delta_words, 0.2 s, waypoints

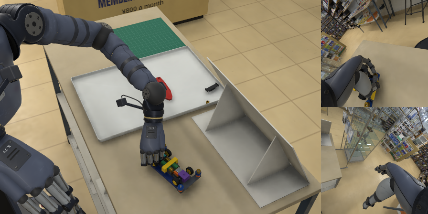R -190 542 341, 0 100 0, 91 0 -43, 96, tips 15 -12 123, 21 106 124, 4 106 125, -13 107 122, -28 104 102. L -40 974 753, 0 100 0, 7 0 100, 1, tips 18 -36 107, 20 -58 108, 7 -44 74, -10 -41 66, -22 -40 59. Base. Camera 1010, 0 70 71, 100 0 0

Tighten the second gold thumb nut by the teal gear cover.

R right 0t500500500 L down 2 tipaway 0 close 1t497497498i502504497m500500499r500500500l500500500 B500500500
